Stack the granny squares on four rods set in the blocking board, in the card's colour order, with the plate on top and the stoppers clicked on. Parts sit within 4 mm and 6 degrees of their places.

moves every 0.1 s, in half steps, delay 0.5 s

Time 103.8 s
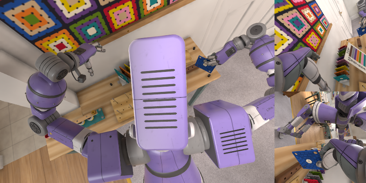C568 R568682357442576531443489419002t515538624i525554625m507555625r490542556e618650293 L433629335497598517460514410096t515512623i521394624m504394625r487393622e380634272

B487509509
B478516516
B470523522
B463528527
B458531530
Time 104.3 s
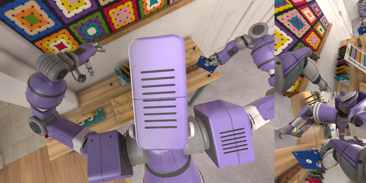C568 R568682357442576530443489418002t515538624i525554625m507555625r490542556e617650293 L433629335496598517460514410096t515512623i521394624m504394625r487393622e380634271

B454532532
B453533533
B454533533
B456531532
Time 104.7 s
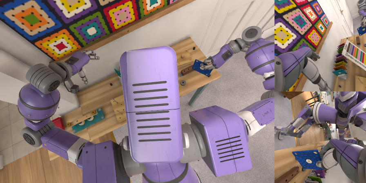C568 R556682349441576527447489416002t515538624i525554625m507555625r490542556e608650287 L423629320496598517464514408096t515512623i521394624m504394625r487393622e372634251

B461528528
B468523523
B476518517
B484511512
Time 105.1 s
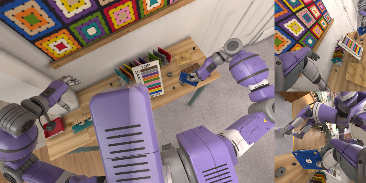C568 R534682328438576521457489410002t515538624i525554625m507555625r490542556e593650274 L404629286494598516475514404096t515512623i521394624m504394625r487393622e362634215

B493505506
hold
hold
hold
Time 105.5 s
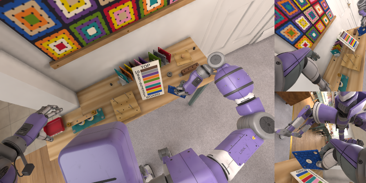C568 R521681315437576517463490408002t515538624i525554625m507555625r490542556e583650264 L394629264493598516481515403096t515512623i521394624m504394625r487393622e357634189

hold
hold
hold
hold
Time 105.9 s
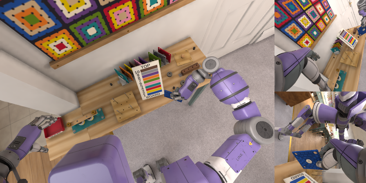C568 R518682312437576516464489407002t515538624i525554625m507555625r490542556e582650263 L393629260493598516483514403096t515512623i521394624m504394625r487393622e356634186

E497493
E490471
E481442
E475422
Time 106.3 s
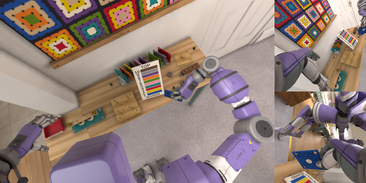C568 R518682312437576516464489407002t515538624i525554625m507555625r490542556e582650263 L393629260493598516483514403096t515512623i521394624m504394625r487393622e356634186

E475424
E483448
hold
hold
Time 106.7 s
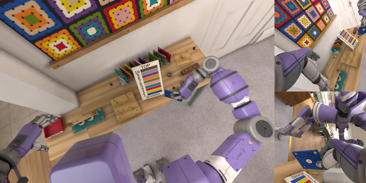C568 R518682312437576516464489407002t515538624i525554625m507555625r490542556e582650263 L393629260493598516483514403096t515512623i521394624m504394625r487393622e356634186

hold
hold
hold
hold
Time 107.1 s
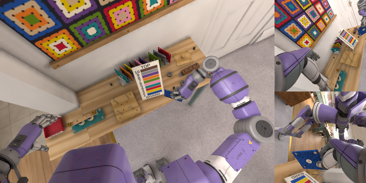C568 R518682312437576516464489407002t515538624i525554625m507555625r490542556e582650263 L393629260493598516483514403096t515512623i521394624m504394625r487393622e356634186

R492500499506498501500
R480500495512494500500t503515494i498493498r500501500
R467502491520492499500
R455502490528488500500
R449502489534486501500
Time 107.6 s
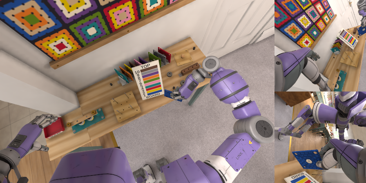C568 R518682312437576516464490407002t515538624i525554625m507555625r490542556e582650263 L393629260493598516483514403096t515512623i521394624m504394625r487393622e356634186

R447502489536486501500
R445502487536486501500
R447502487536486501500
R447502487536486501500
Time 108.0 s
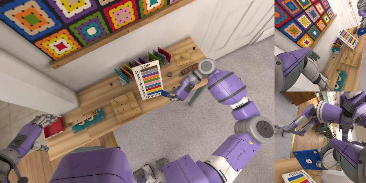C568 R512682311436574523470503405002t515538624i525555626m507555625r490543556e582650263 L393629260492598516483514403096t515512623i521394624m504394625r487393622e356634186

R447502487536486501500
R447502487536486501500
R447502487536486499500e489512509
R447502489536486499500e486514512
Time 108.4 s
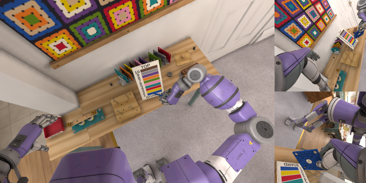C568 R500682309433566534480528406002t515538624i525555626m507555625r490543556e582651263 L393629260492598516483514403096t515512623i521394624m504394625r487393622e356634186

R447502489536486501500
R445504487536486501500
R447502487536486501500
R447502489536486501500
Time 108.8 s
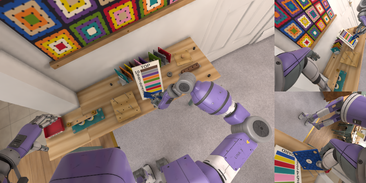C568 R489682307429555544489553416002t515538624i525555626m507555625r490543556e580653264 L393629260492598516483514403096t515512623i521394624m504394625r487393622e356634186

R447504489536486499500
R447504489536486499500
R447504489536486501500
R447504489536486501500
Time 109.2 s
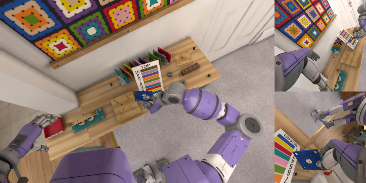C568 R477683304424543549497573432002t515538624i525555626m507555625r490543556e576659267 L393629260492598516483514403096t515512623i521394624m504394625r487393622e356635186

R447504489536486499500
R449506491536486499500
R449510491534486501500
R451518491534488501500
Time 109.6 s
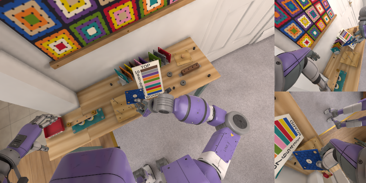C568 R465683302419529551503589454002t516538624i525555626m507555625r490543556e569666270 L393629260492598516483514403096t515512623i521394624m504394625r487393622e356635186

R457526492530490500500
R472536496520492499500
R488538498510496499500
R498526500t501514495i498492497
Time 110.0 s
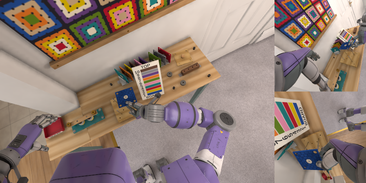C568 R454684300414516548507598480002t516538624i525555626m507555625r490543556e561673272 L393629260492598516483514403096t515512623i521394624m504394625r487393622e356635186

hold
hold
hold
R500500500
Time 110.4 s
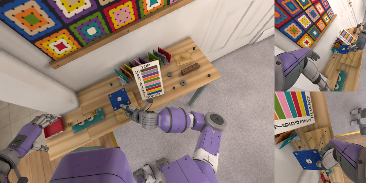C568 R447690299411509545508600496002t516538624i525555626m507555625r490543556e557679270 L393629260492598516483514403096t515512623i521394624m504394625r487393622e356635186

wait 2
R498512498498502500500
R497524496494504497500
R497530496
R499528496496502497500
R500526498
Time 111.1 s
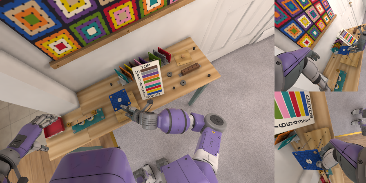C568 R447691299411509545508600496002t515538624i525555626m507555625r490543556e557679270 L393629260493598516483514403096t515512623i521394624m504394625r487393622e356635186

R500526500496500497500
R500536502489500494500
R500544502481500491500e490508499
R497550504477500491500
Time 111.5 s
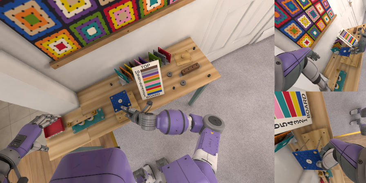C568 R447697298412512547509599493002t515538624i525555626m507555625r490543556e556681268 L393629260493598516483514403096t515512623i521394624m504394625r487393622e356635186

R499550504477500491500
R500540502481500491500
R500526500487500494500
R500510500492500497500
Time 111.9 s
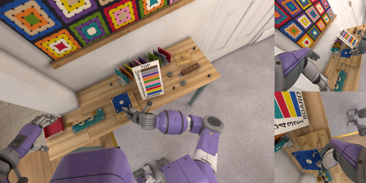C568 R447705298413518546513598485002t515538624i525555626m507555625r490543556e555683268 L393629260492598516483514403096t515512623i521394624m504394625r487393622e356634186

hold
R500500502
hold
R500500500
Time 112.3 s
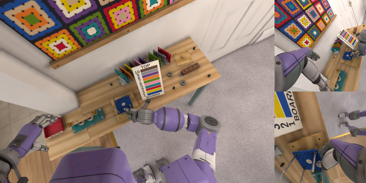C568 R447713299414529542518594472002t515538624i525555626m507555625r490543556e552683268 L393629260492598516483514403096t515512623i521394624m504394625r487393622e356634186

hold
hold
Rt501511496i498494497m499496498
Rt500504499i499498499m500499499
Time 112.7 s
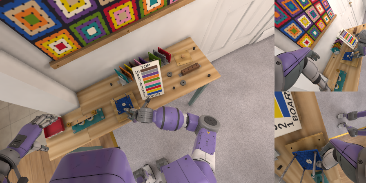C568 R447714299414530542519594470002t515538624i525555626m507555625r490543556e552683269 L393629260493598516483514403096t515512623i521394624m504394625r487393622e356634186

Rt500499500i500501500m500501500
Rt500499500i500501500
Rt500498500i500502500m500502500
Rt500498500i500502500m500503500
Rt500497500i500503500m500503500
Rt500499500
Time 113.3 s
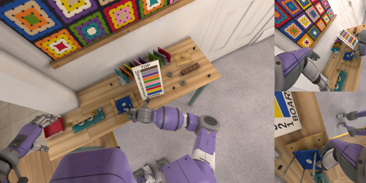C568 R447714299414530542519594470004t515537624i524555626m506556625r490543556e552683269 L393629260493598516483514403096t515512623i521394624m504394625r487393622e356634186

hold
hold
Ri500502500r500499502
Rr500498504
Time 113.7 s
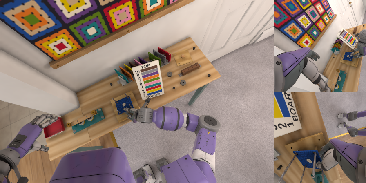C568 R447714299414530542519594470009t515535624i524558626m506559625r490543556e552683269 L393629260493598516483514403096t515512623i521394624m504394625r487393622e356634186

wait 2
R506500489
R509498477
R509498475
R507498481
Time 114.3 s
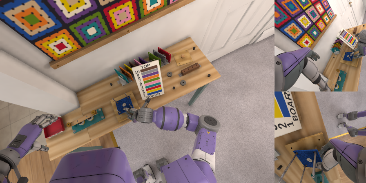C568 R447714299414530542519594470012t515534624i524561626m506560625r490542558e552683269 L393629260493598516483514403096t515512623i521394624m504394625r487393622e356634186

R508498485
R508492483500502502500
R506480487495510507500
R501466492492518513500i500499500r500500503
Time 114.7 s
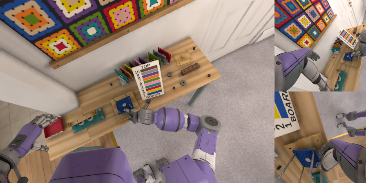C568 R448714296414530542519594470012t515534624i524561626m506560625r490541559e554683268 L393629260493598516483514403096t515512623i521394624m504394625r487393622e356634186

R497458504488524516500r500499505
R492458513487528518500t500499500i499499500r500499505
R489460521487530520500
R490462527485530522500r500500502
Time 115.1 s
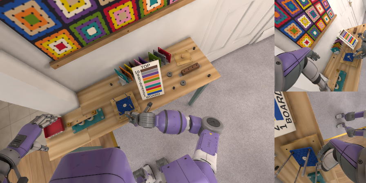C568 R450712292415530543517594470012t515534624i524561626m506560625r490541559e556683266 L393629260493598516483514403096t515512623i521394624m504394625r487393622e356634186

R492466531485530522500e485518490
R493474533485530522500
R495480538485530522500
R495484540487530520500
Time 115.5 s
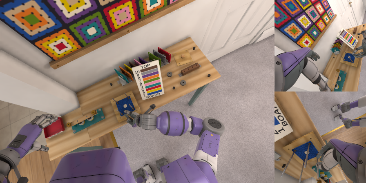C568 R449702295422523558496591459012t515533624i524560626m506560625r490540565e555685265 L393629260493598516483514403096t515512623i521394624m504394625r487393622e356634186

R495486538487530520500
R493488535487530522500
R491488533487530522500
R488488531485530522500
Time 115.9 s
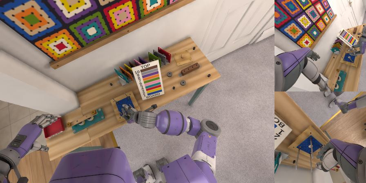C568 R448697302431519570475584453012t514533624i523560626m506560625r490540566e552688263 L393629260493598516483514403096t515512623i521394624m504394625r487393622e356634186

R484490528485530522500
R483490524487528522500e450532479
R483492522487528522500e451530475
R487492520487530522500
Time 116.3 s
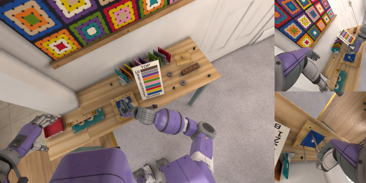C568 R447694310445517582452574453012t514533624i523560626m506560625r490540566e546693261 L393629260492598516483514403096t515512623i521394624m504394625r487393622e356634186

R491490521487530522500
R495492520487528524500
R499490520489528525500
R499490520489528525500
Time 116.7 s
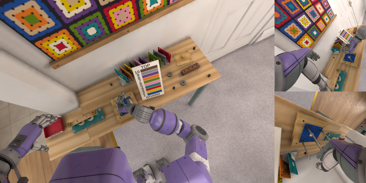C568 R444692317463519591429557459012t514533624i523560626m506560625r490540566e537699257 L393629260492598516483514403096t515512623i521394624m504394625r487393622e356635186

R499492520487528524500
R499494520487528524500e462510481
R501494520487528524500e478502497
R501494520487528524500e489496509
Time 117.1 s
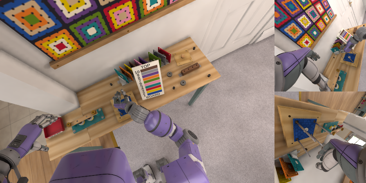C568 R443690321477523595414542470012t514533624i523560626m506560625r490540566e528703252 L393629260492598516483514403096t515512623i521394624m504394625r487393622e356634186

R501494520489528525500e492494513
R501494520489528525500e492494515
R501496520489528525500e492494515
R501498522490528527500e494492515
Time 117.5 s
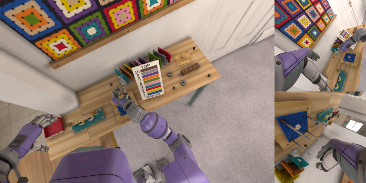C568 R444689325493529595404523486012t514533624i523560626m506560625r490540566e521705249 L393629260492598516483514403096t515512623i521394624m504394625r487393622e356634186

R499498522492526527500e494492513
R501500522492526527500e492492515
R501500522490528527500e492490517
R501500522490528527500e491488519
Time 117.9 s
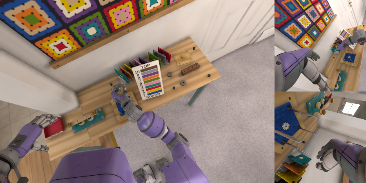C568 R445688330506538592400504505012t514533624i523560626m506560625r490540566e519703252 L393629260492598516483514403096t515512623i521394624m504394625r487393622e356635186

R501498522492528529500e491488519
R503500523492526529500e491488519
R501500524492526527500e491484523
R501500522492526527500e491482525
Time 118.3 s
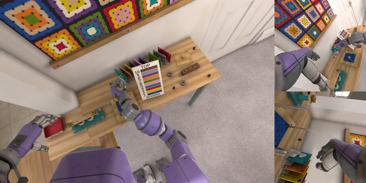C568 R445688334516546587404486525012t514533624i523560626m506560625r490540566e517702255 L393629260492598516483514403096t515512623i521394624m504394625r487393622e356635186

R503500523492526527500e491482525
R503498523490528527500e483484520
R503498525490528527500e481482520
R501500522492526527500e485480524
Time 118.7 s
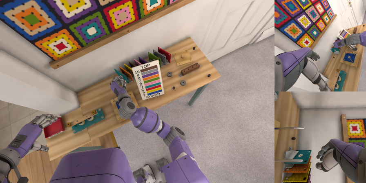C568 R446688340523557579418468547012t514533624i523560626m506560625r490540566e515699260 L393629260492598516483514403096t515512623i521394624m504394625r487393622e356634186

R503500523492526529500e490476529
R503500523492528527500e488474527
R503498525492528527500e483476522
R503500523492526527500e485476522
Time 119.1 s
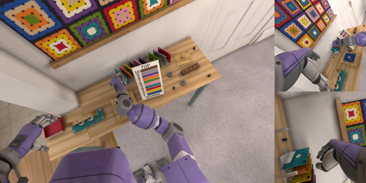C568 R447688344526565571434458562012t514533624i523560626m506560625r490540566e512695264 L393629260492598516483514403096t515512623i521394624m504394625r487393622e356634186

R505500523492526527500e488472527
R505498525492528527500e483474522
R503500525490528529500
R503500523490526529500
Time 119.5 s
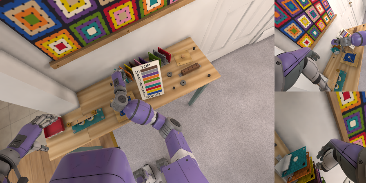C568 R447689348525574562458451576012t514533624i523560626m506560625r490540566e509690270 L393629260492598516483514403096t515512623i521394624m504394625r487393622e356634186

R505500523492526527500
R505500523492528527500
R505500523492528527500
R507500523492528527500
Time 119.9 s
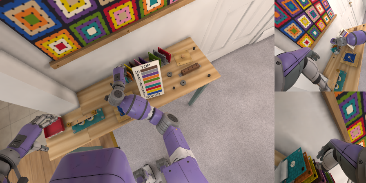C568 R448689353521582553484449585012t514533624i523560626m506560625r490540566e505685274 L393629260492598516483514403096t515512623i521394624m504394625r487393622e356635186

R507500523492526527500
R507500521492526527500
R509500521492526527500
R509502519492526527500
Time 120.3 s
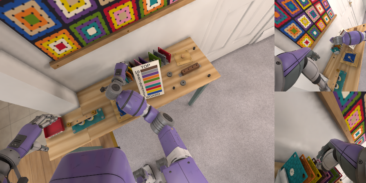C568 R449689358512589544512455588012t514533624i523560626m506560625r490540566e498682274 L393629260492598516483514403096t515512623i521394624m504394625r487393622e356635186

R512504518492528529500
R514508514494526527500
R516512512495524525500
R517520508495520524500
